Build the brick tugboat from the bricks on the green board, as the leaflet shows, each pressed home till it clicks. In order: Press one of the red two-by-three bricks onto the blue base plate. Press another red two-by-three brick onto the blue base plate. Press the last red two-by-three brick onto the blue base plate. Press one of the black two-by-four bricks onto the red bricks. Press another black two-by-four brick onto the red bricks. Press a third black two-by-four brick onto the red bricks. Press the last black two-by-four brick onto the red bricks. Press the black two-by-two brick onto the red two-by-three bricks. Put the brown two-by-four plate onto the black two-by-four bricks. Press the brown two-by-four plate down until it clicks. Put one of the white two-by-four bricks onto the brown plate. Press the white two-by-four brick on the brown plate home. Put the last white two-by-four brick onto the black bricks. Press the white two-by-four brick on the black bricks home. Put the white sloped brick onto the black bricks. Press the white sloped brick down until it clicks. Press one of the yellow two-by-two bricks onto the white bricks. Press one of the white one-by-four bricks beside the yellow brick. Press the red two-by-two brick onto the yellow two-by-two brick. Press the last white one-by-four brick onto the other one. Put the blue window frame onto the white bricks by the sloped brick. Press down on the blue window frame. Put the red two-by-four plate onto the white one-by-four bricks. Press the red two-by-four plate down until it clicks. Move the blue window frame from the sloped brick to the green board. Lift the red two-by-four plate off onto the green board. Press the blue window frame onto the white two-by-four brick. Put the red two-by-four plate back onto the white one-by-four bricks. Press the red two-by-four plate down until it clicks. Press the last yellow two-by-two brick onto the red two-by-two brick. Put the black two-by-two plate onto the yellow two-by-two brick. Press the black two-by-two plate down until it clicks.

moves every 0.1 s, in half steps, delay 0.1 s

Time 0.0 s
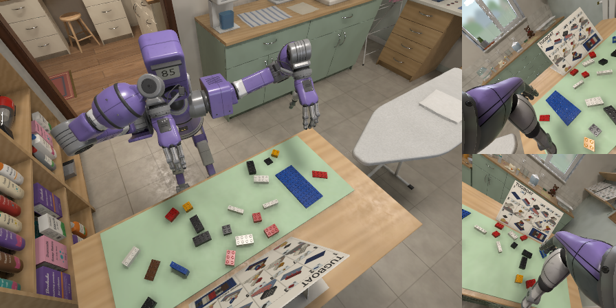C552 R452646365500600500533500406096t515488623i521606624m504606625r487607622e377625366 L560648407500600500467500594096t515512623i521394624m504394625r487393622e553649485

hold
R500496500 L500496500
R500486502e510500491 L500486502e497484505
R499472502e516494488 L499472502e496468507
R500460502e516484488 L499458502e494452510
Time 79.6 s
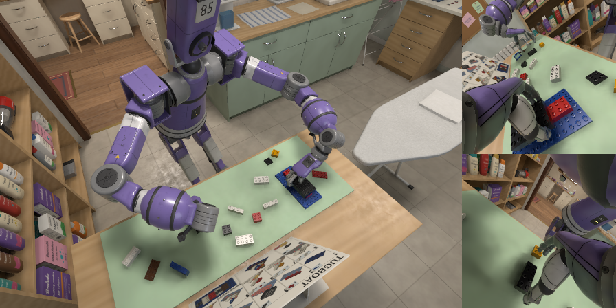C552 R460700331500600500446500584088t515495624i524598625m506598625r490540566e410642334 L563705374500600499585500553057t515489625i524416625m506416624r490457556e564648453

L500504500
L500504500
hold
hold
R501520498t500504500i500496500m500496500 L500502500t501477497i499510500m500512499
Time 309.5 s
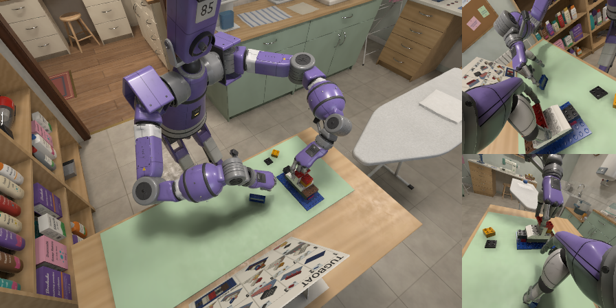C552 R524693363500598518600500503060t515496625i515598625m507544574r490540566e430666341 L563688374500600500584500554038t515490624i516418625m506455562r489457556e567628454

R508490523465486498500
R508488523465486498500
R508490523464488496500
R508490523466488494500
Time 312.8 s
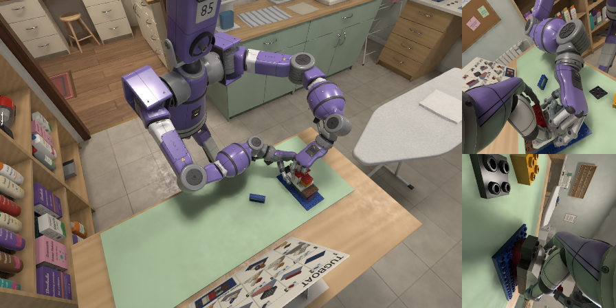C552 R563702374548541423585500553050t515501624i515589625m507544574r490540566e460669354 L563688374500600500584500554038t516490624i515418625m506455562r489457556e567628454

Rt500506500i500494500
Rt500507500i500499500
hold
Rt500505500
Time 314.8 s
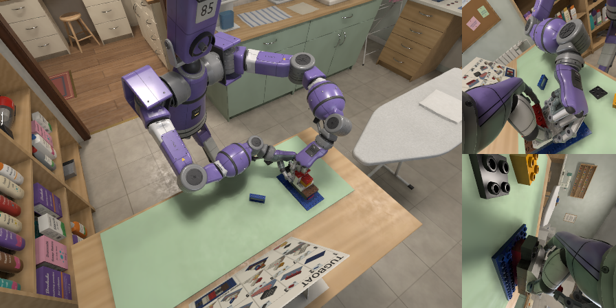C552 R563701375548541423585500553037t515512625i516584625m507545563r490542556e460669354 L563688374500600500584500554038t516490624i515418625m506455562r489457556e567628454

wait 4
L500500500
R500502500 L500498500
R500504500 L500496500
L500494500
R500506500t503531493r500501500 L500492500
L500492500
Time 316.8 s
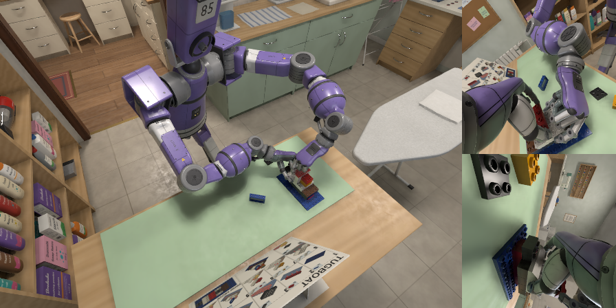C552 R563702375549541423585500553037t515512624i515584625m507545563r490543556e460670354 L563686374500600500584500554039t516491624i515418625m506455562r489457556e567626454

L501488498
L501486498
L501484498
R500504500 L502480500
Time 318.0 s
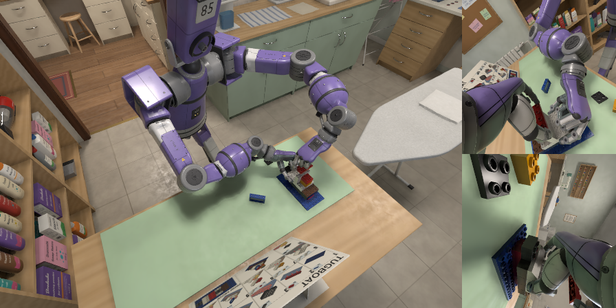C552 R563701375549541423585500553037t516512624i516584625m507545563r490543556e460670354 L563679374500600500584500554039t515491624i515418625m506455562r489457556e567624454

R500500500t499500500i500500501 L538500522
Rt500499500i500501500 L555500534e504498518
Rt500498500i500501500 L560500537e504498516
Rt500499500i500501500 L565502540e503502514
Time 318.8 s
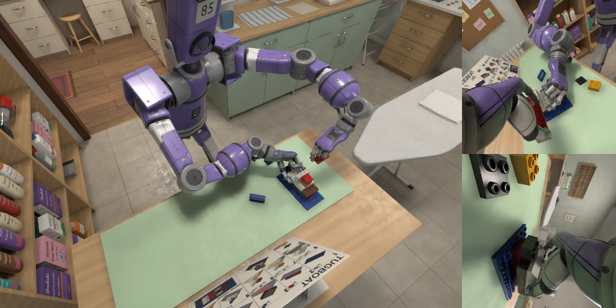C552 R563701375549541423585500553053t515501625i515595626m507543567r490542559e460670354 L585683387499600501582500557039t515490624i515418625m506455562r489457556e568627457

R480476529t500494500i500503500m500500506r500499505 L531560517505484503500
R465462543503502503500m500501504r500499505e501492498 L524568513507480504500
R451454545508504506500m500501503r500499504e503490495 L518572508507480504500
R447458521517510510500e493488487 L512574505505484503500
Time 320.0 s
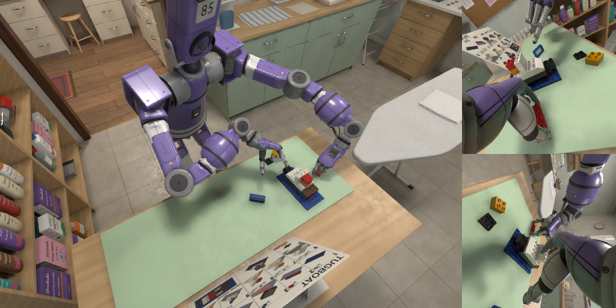C552 R536688374519578440595500530060t515495625i515598626m507544574r490540566e451665346 L592712391494600506571500570039t515490624i515418625m506455562r489457556e564644450

R478506466529524508500
R478508466528522506500
R478508466528522506500
R478508466530524505500
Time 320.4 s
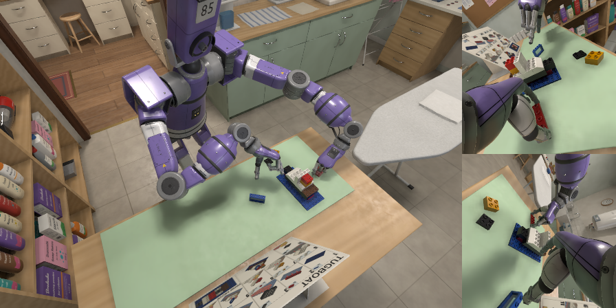C552 R531690368507590456599500514060t515495625i515598626m507544574r490540566e445666344 L592712391494600506571500570039t515490624i515418625m506455562r489457556e564644450

R478508466530524503500
R478508466529522501500e463500490
R478508466529522499500
R478508466531524499500
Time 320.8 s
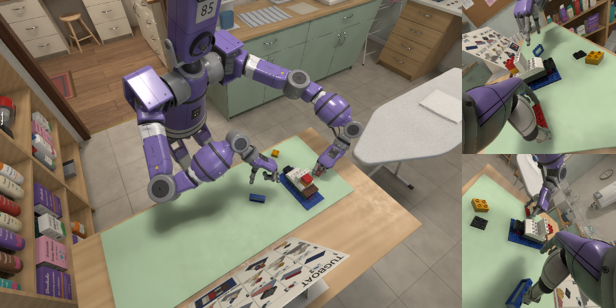C552 R526691362500597475600500498060t515495625i515598626m507544574r490540566e438666343 L592712391494600506571500570039t515490624i515418625m506455562r489457556e564644450

R476512467531524499500
R476512467528522497500
R479516470524518496500
R485524479518514496500
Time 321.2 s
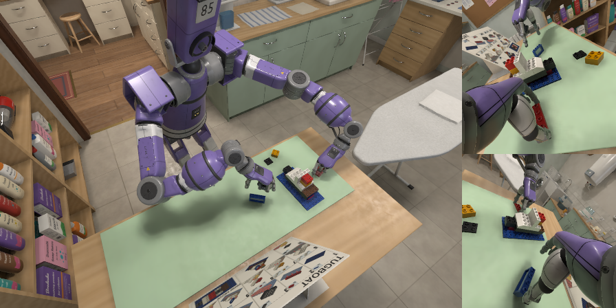C552 R521694356499600495598500482060t515495625i515598626m507544574r490540566e429668342 L592712391494600506571500570039t515490624i515418625m506455562r489457556e564644450

R491532488510508498500
R497524495504504499500
hold
hold
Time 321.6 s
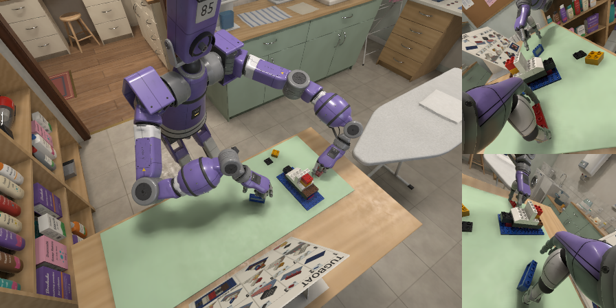C552 R520699355500600500598500479060t515495625i515598626m507544574r490540566e426670343 L592712391494600506571499570039t515490624i515418625m506455562r489457556e564644450

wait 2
R500520502t500504500i500496500 Lt501484499i501515499
R500540502 Lt500501500i500501500
R499552502t500504500i500497500 Li500499500
R498544500t500504500i500497500 Lt500501500i500499500
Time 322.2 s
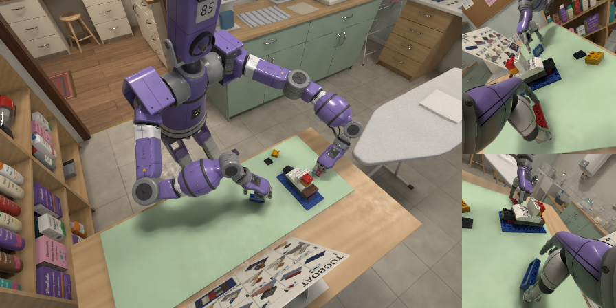C552 R521705355500600500598500479054t515499625i515594626m507544574r490540566e425672345 L592712391494600506571499570042t515493624i515417626m506455562r489457556e564644450

R500530500t500504500i500496500 Lt500501500i500498500
Rt500504500 L500498500t500502500i500498500
R500502500t500504500i500497500 L500486500t500507500i500492500m500501504r500501504
Rt500504500i500497500 L500472500498500500500t500508500i500491500m500502507r500501505
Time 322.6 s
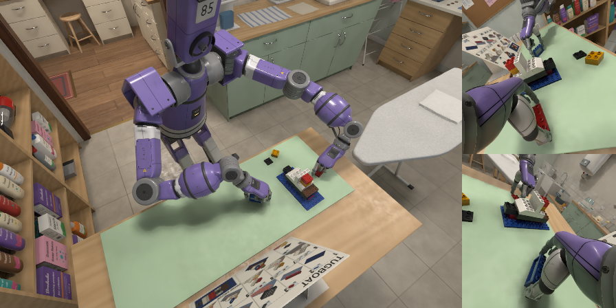C552 R521709355500600500598500479047t515504625i515590626m507544574r490540566e424674346 L592711391494600506571499570046t515496624i515413626m506455563r490457557e564643451

Ri500497500 L500460500495500497500t500506500m500501508r500501505
Rt500503500i500497500 L499458502492500494500t500502500m500500506r500501505e520462549
Rt500503500i500497500 L499460502492500492500m500500505r500501505
Rt500503500i500497500 L499472502492500494500m500500503r500501504
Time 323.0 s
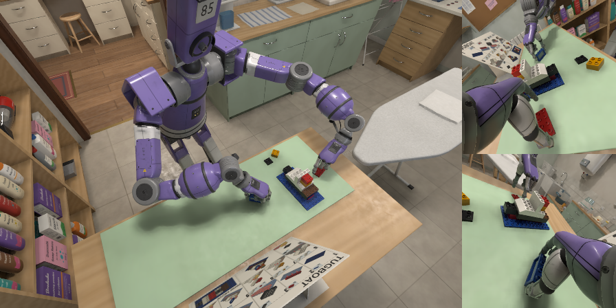C552 R520709355500600500598500479042t515508625i515586626m507544574r490540566e424674346 L592703391498600502571500570055t515501624i515406626m506457572r490459564e568637459

Rt500503500i500496500 L498486500495500495500
Rt500499500i500501500
Rt500510500i500490500m500500499r500500499
Rt501522498i501479498m500500497r500500497
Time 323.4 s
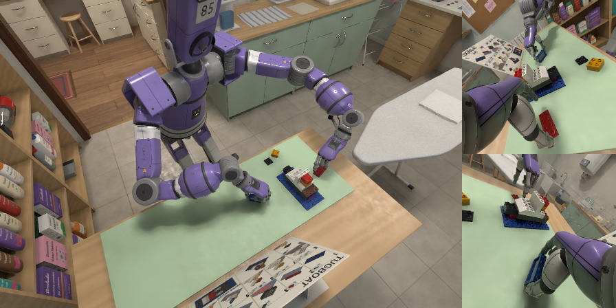C552 R520709355500600500598500479040t515509625i515585626m507544573r490540566e424674346 L592701391501600500571500570055t515501624i515406626m506457574r490460566e569635462

Rt502531495i503470495
Rm500500497r500500497
Rt502530494i503469494m500500497r500500497
Rm500500497
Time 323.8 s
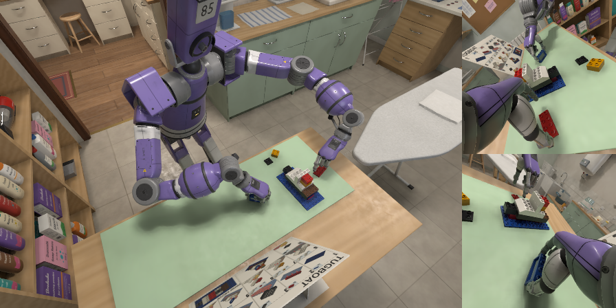C552 R520709355500600500598500479037t515511625i516583626m507544569r490540562e424674346 L592701391501600500571500570055t515501624i515406626m506457574r490460566e569635462

R500496500m500500497r500500497
R500478500m500500497
R504456501500498500500m500500497r500501497
R523436511500488500500e535470483
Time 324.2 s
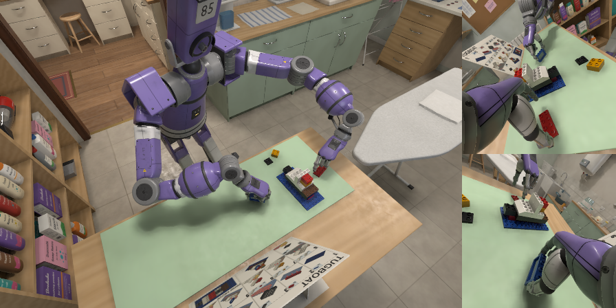C552 R521704355500600500598500479037t515511625i516583626m507544566r490541559e425672345 L591701391501600500571500570055t515501624i515406626m506457574r490460566e569635462

R544426520500478500500m500501498r500501498
R560422527500470500500
R565424530500466502500
R567430531500462500500t503530494m500501499r500501499
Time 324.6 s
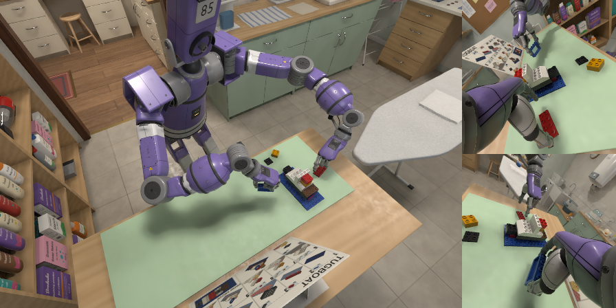C552 R531689360499600500600500498038t515511625i516583626m507545564r490542557e439665342 L592701391501600500571500570055t515501624i515406626m506457574r490460566e569635462

R569438533502462500500
R569452531502462500500
R569464531500464500500
R571478532500462498500
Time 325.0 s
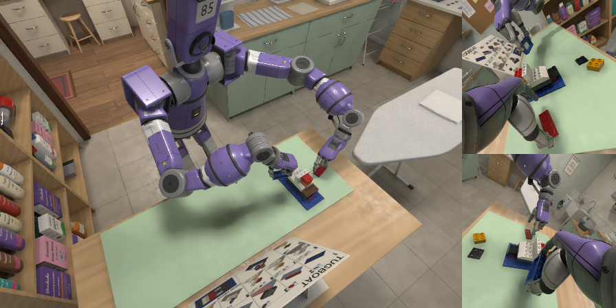C552 R545679366499600500597501525038t516511625i516583626m507546563r490543556e456658345 L591701391501600500571500570055t515501624i515406626m506457574r490460566e569635462

R572490534500462498500
R567500531500466498500
R560502529500468498500
R543514518500476500500
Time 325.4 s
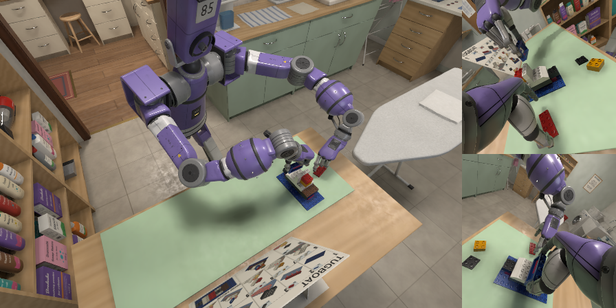C552 R559678373500600500588500548038t516511625i516583626m507546563r490543556e470653352 L592701391501600500571500570055t515501624i515406626m506457574r490460566e569635462

R526524512500486500500
R511520504
R502508501
R500502500500500498500
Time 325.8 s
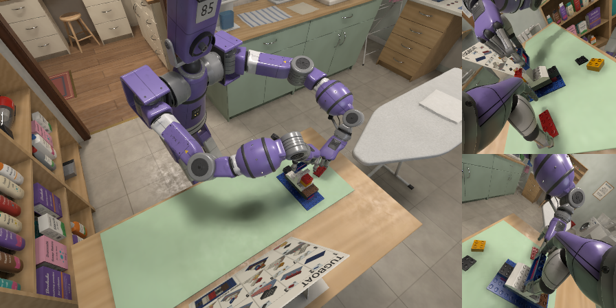C552 R563681375500600500584500554038t516511625i516583626m507546563r490543556e474653355 L591701391501600500571500570055t515501624i515406626m506457574r490460566e569635462

hold
hold
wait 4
R500508500496500499500
R500516502493502496500
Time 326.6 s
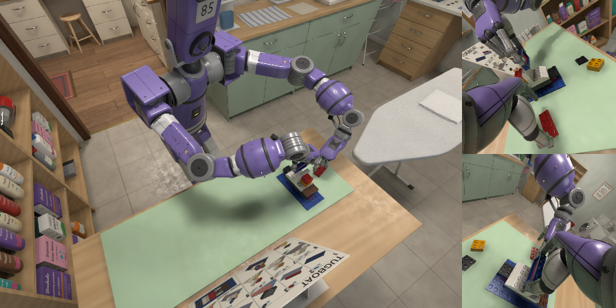C552 R563681375500600500584500554038t516511625i516583626m507546563r490543556e473654355 L592701391501600500571500570055t515501624i515406626m506457574r490460566e569635462

R500528502
R500534500
R501534498
R501528498
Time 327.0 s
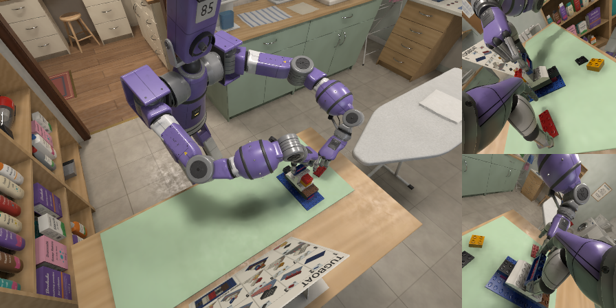C552 R563687375502600497585500553038t516511625i516583626m507546563r490543556e472657355 L591701391501600500571500570055t515501624i515406626m506457574r490460566e569635462

R500518498
R500510500
R500504500
hold
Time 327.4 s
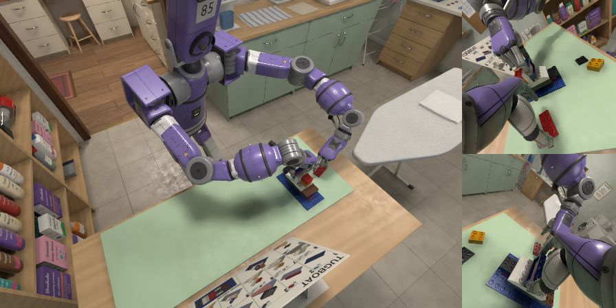C552 R563690374502600497585500553038t516511625i516583626m507546563r490543556e472659356 L591701391501600500571500570055t515501624i515406626m506457574r490460566e569635462

hold
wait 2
R501502498
R503502495
R501502496
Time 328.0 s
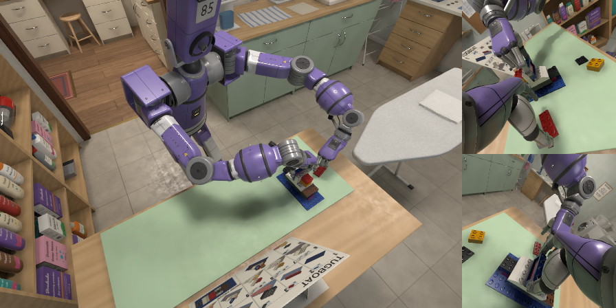C552 R563691374502600497585500553038t516511625i516583626m507546563r490543556e472659356 L591701391501600500571500570055t515501624i515406626m506457574r490460566e569635462

R500502498
R498504499
R500506500
hold
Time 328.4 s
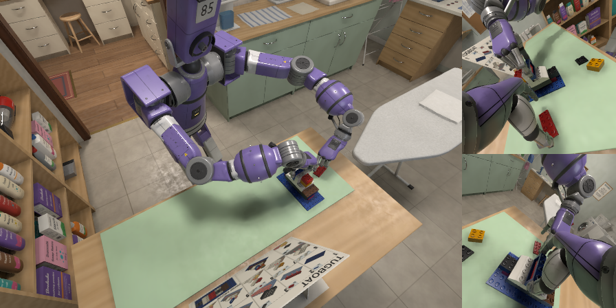C552 R563691373502600497585500553038t516511625i516583626m507546563r490543556e471659356 L591701391501600500571500570055t515501624i515406626m506457574r490460566e569635462

hold
R503502503
R505502505
hold
hold
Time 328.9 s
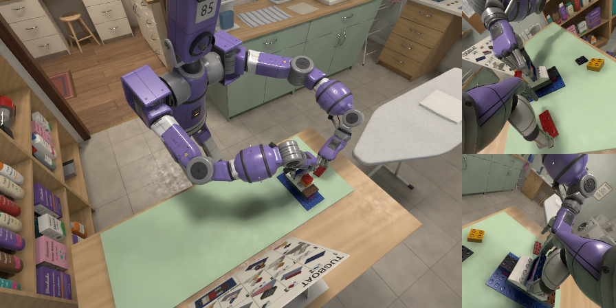C552 R564692374502600497585500553038t516511625i516583626m507546563r490543556e472659356 L591701391501600500571500570055t515501624i515406626m506457574r490460566e569635462

R500502498
R498502499
hold
R498504499
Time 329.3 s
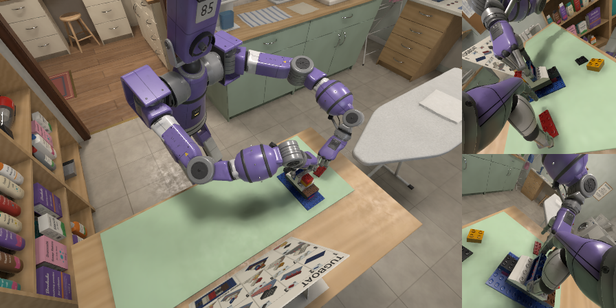C552 R564692374502600497585500553038t516511624i516584626m507546563r490543556e472659356 L592701391501600500571500570055t515501624i515406626m506457574r490460566e569635462

hold
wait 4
R500508498
R500514500
R500520500
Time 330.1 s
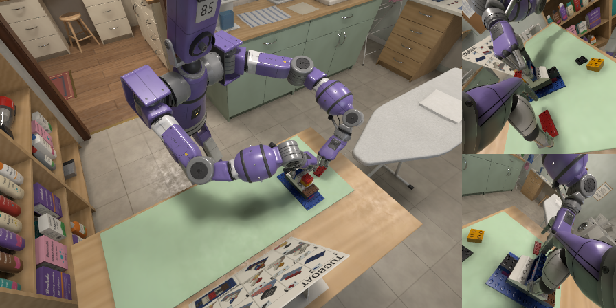C552 R564692374503600497585499553038t516511624i516584626m507546563r490543556e472659356 L591701391501600500571500570055t515501624i515406626m506457574r490460566e569635462

R500526498
hold
hold
hold
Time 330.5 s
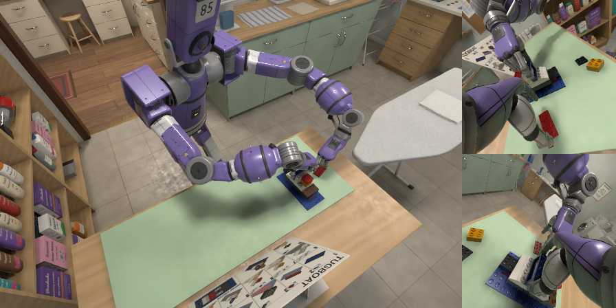C552 R564693374503600497585499553038t515511624i516583626m507546563r490543556e472660356 L591701391501600500571500570055t515501624i515406626m506457574r490460566e569635462

hold
R500512498
R500504498
hold
R498504499
hold
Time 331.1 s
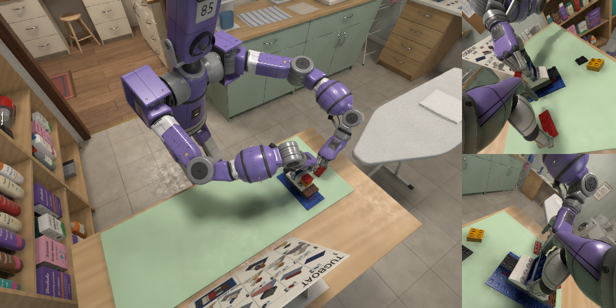C552 R564693374502600497585500553038t516511624i516583626m507546563r490543556e472660356 L591701391501600500571500570055t515501624i515406626m506457574r490460566e569635462

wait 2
Li500499500
Lt500502500i500496500
Lt500506500i500492499
Lt500509499i500491498
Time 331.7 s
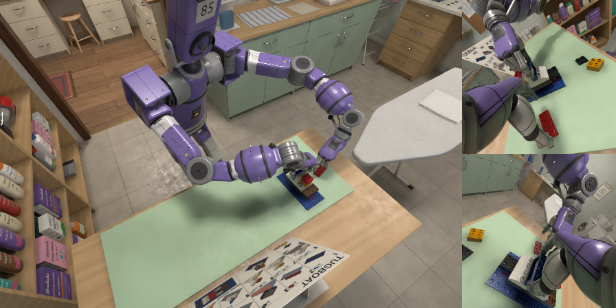C552 R564693374503600497585499553038t516511624i516583626m507546563r490543556e472660356 L592701391501600500571500570060t515504624i515402625m506457574r490460566e569635462

Lt500508498i500493498
Li500496499
hold
hold
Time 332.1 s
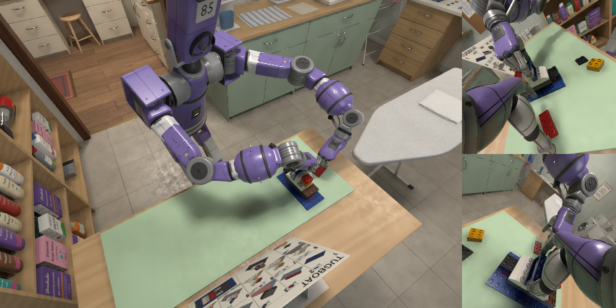C552 R564693374503600497585499553038t516511624i516583626m507546563r490543556e472660356 L592701391501600500571500570071t515512622i515394624m506457574r490460566e569635462

Lt500501500
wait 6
R500504500t501520497i501480497 L502490500500494500500t500490502i500509502
R500502500t500505500i500495500 L502482500500486500500t500484502i500515502
Rt500499500i500501500 L502486500500476500500t500484499i500516497
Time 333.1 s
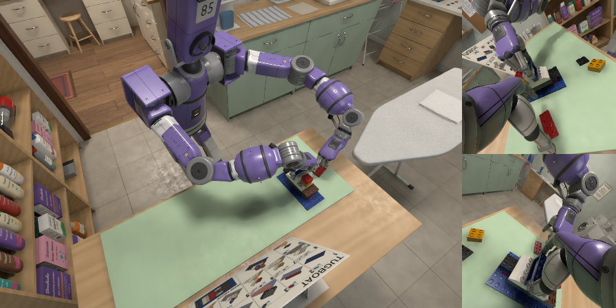C552 R564693374502600497585500553039t515511624i516584626m507546563r490543556e472660356 L592699391501600500568500573059t515504624i515403626m506457574r490460566e569634464

R500500500t500499500i500501500 L502498500500468502500t500488493i500511492
Rt500498500i500501500 L502506500500462500500t500489486i500510485
R500494500t500498500i500502500 L503506497498462500500t501490485i501511486
R500476500t500492500i500507500m500499503r500499502 L501506498498462500500t501495491i501504492
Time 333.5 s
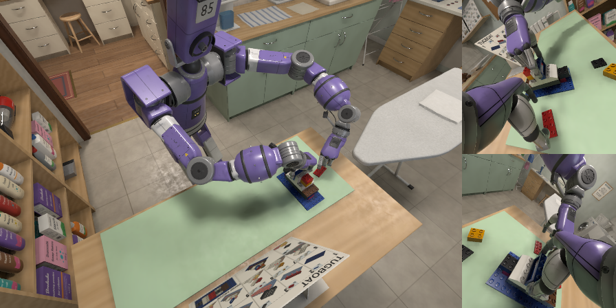C552 R563693374502600497585500553043t515508624i515586626m507546563r490543556e472660356 L592700391500600500548500588033t515487612i515421611m506457574r490460566e570633471

R498454499500498500500t500491500i500510500m500499506r500499505 L504506499498462500500t501495495i501503497
R482436502500494500500t500494500i500506500r500497506e495468481 L502506500500462500500t500498499i500501500e502482524
R459432508500488502500i500501500m500500506r500498506 L502508500500462500500t500493499i501506498m500500498r500500498
R429450511500480502500m500499505r500499505 L501506498500462500500t500498499i500501499m500500501r501500500
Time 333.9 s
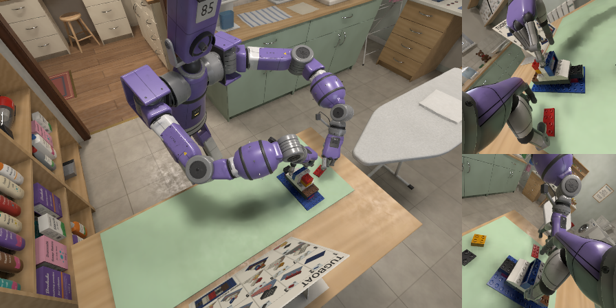C552 R560681375502600497582500557054t515500624i515594626m507544569r490540562e471654353 L593701390500600500523500597026t516482608i516425608m506457573r490460565e571630476

R407478514502472501500m500499504 L502508500500462500500m500500501
R395494515502470501500m500499503 L504506499500462498500r500500501
R395496515502468501500 L504506499500462498500
R395494517503468503500r500500501 L504506499500462500500
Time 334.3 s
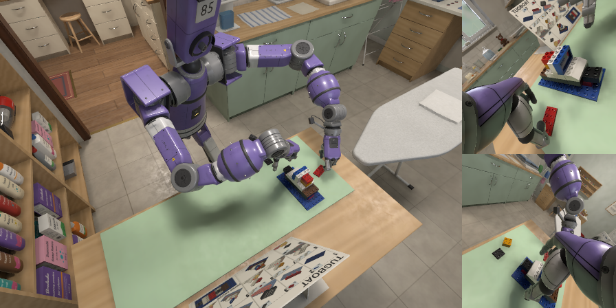C552 R540678378503600498569500572053t515500624i515594626m507543574r490540565e458658346 L594702390501600500495500600025t516481607i516425607m506457574r490460566e571626478

R393496517503468503500 L501508498500462500500
R393496517501468504500 L501508498500462500500e498474490
R391496516501468504500 L502506500500462500500e499488496
R393494517503468503500 L502506500500462500500
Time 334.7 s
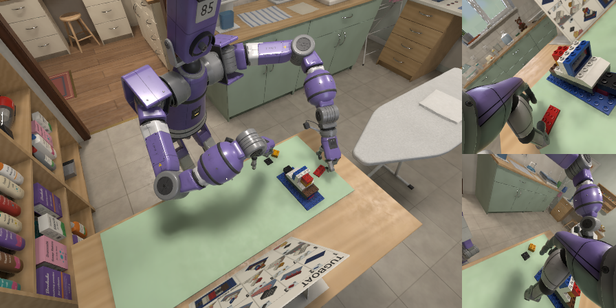C552 R518676381502600498552500586053t515500624i515594626m507543574r490540566e445661341 L594704390501600500470500595025t516481607i516425607m506457574r490460566e570621477

R395498517503468503500 L504508499500460500500e500508502
R403506515501470504500 L503506497500460500500e502524501
R415518514501474504500 L504508499500462500500
R447532509503484503500 L503504497498464500500
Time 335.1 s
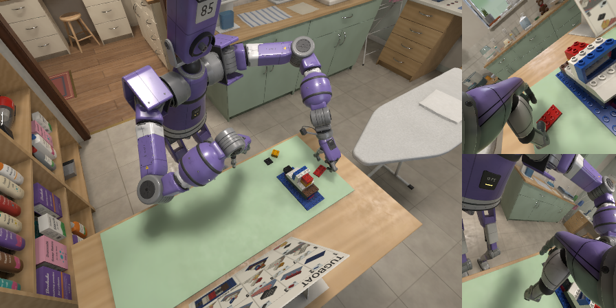C552 R498677384501600499534500594053t515500624i515594626m507543574r490540566e432662340 L594705390500600500445500584025t516481607i516425607m506457574r490460566e570624477

R476540504 L503506497498466500500
R496528501500498502500 L504504499500472498500
L502504500500480498500
L500502500500490500500
